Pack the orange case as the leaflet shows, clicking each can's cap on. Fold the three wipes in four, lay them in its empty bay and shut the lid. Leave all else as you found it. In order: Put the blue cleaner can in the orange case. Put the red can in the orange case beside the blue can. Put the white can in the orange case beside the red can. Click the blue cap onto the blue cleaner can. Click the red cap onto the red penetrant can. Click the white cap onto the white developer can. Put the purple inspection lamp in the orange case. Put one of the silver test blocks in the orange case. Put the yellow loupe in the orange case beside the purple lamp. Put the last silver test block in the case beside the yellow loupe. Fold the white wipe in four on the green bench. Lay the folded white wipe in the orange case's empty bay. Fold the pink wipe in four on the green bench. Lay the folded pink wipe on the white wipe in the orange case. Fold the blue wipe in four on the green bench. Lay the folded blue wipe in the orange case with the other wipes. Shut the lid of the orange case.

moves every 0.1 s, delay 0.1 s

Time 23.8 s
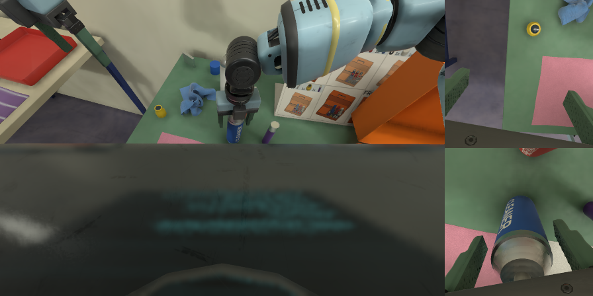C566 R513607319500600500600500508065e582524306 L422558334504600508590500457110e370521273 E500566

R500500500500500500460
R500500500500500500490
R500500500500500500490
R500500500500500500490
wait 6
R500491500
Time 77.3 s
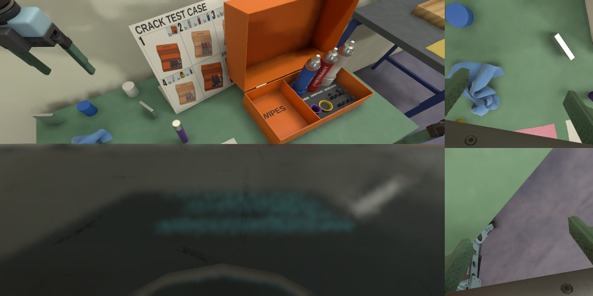C566 R621587284500600500599500485110e645532212 L397572337501600506600499503110e364528265 E500566

R461510516500494500500 L485509502500492501500
R461510516500495500500 L484509501500492501500
R460510517500494500500 L484509502500491500500
R460510516500494501500 L485510502500491500500
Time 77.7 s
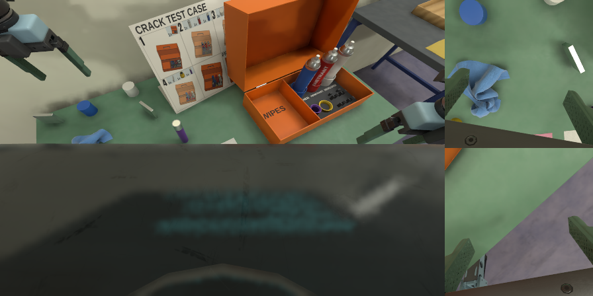C566 R604591292501600500600499494110e646538229 L390576338499600506599500516110e363530263 E500566

R460510516501494501500 L485511502499492500500
R461510516501495501500 L485513503499492500500
R460510516500495500500e489516546 L485515504499492500500
R460509514500494500500 L486517504499492500500
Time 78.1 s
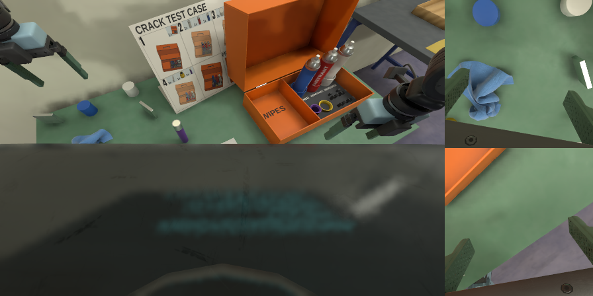C566 R587596299500600500600500502110e643546248 L384582339499600504596500528110e362532263 E500566

R460508511500494500500 L486518504500492500500
R460508504500495501500 L486518504500492500500e500502500
R459507497500495501500 L486518504499492500500e501502502
R458506492501495500500 L486518504499492499500e502502505
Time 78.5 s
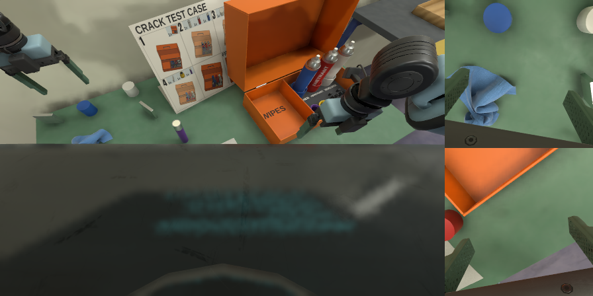C566 R570599302500600500599500510110e636552265 L378589341499600503592500540110e363533264 E500566

R458506489500495500500 L486519504499492499500e502504505
R458506489500495501500 L485519504499492500500
R458507488500495501500 L485520504499492500500
R458506489500495500500 L486519504500492500500
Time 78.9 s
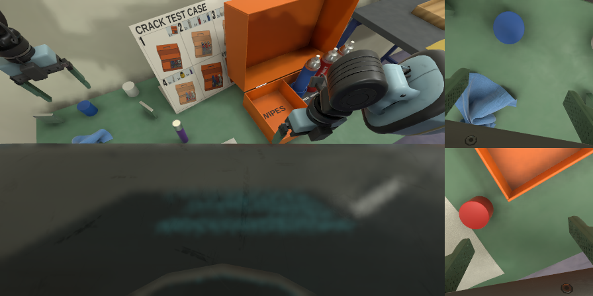C566 R551603297500600500598500518110e624558280 L371598343500600501586500551110e364535266 E500566

R459505489500495500500 L487518505500493500500
R466505491500496501500 L489515504499494500500
R476504494500497501500 L492510502499496500500
R488502497 L496504501500498500500
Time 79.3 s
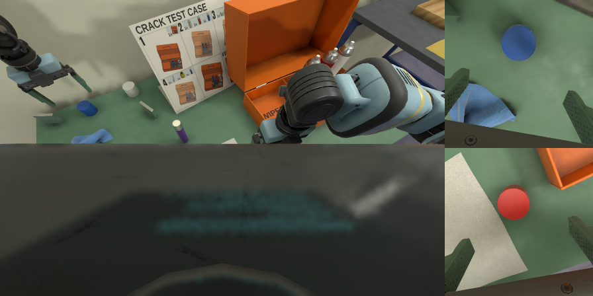C566 R536605294500600500597500523110e611563290 L367604345500600500581500558110e365537269 E500566

hold
L500500500
hold
R500501500500500500494 L499501500500500500494
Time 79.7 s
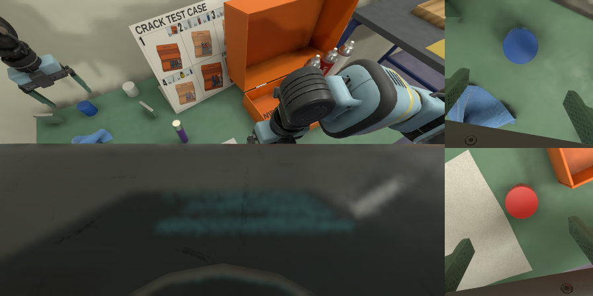C566 R535605294500600500597500524110e610563291 L366605345500600500581500559110e365538269 E500566

R500506502 L497505503
R501512505500499500481 L495511506500500500481
R502520508 L492518510
R502525510500500500491 L489522511500500500472
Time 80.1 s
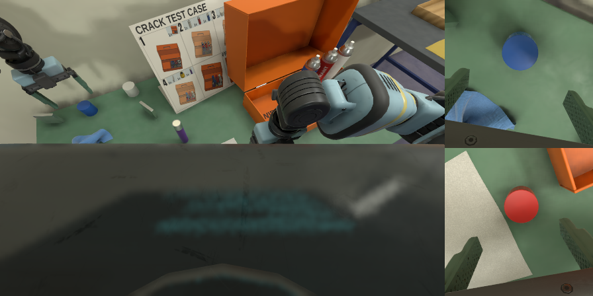C566 R536610296500600500597500525090e611565290 L364609347500600500581500559103e367540272 E500566

R501528508 L489525510
R500528507500500500495e502509495 L492527508501500500488
R500529503e501510495 L495529504
R499528501e501511495 L498529501500500501497
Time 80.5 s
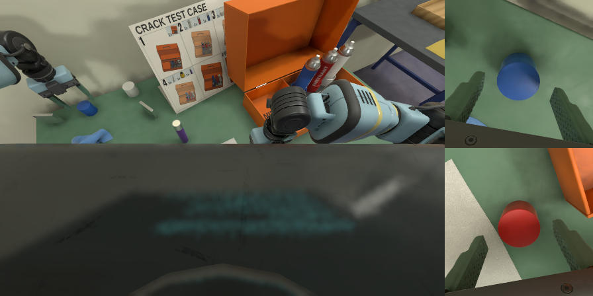C566 R537622298500600500597500525077e611570287 L361621351501600500581499558077e370545277 E500566

R499524500 L499524500
R500517501 L500517501
R500509500 L500509500
R500502500500500501497
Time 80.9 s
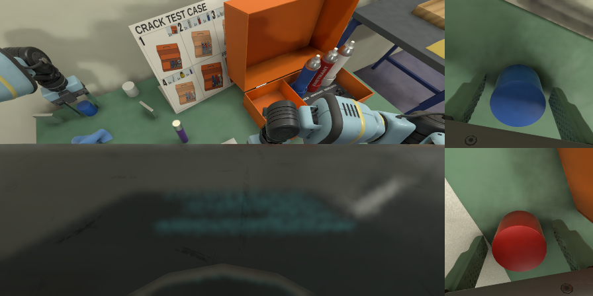C566 R537630298501600500597500525077e611573285 L360629351500600500581500559074e372549279 E500566

hold
hold
hold
hold
R500500500500500500460 L500500500500500500460
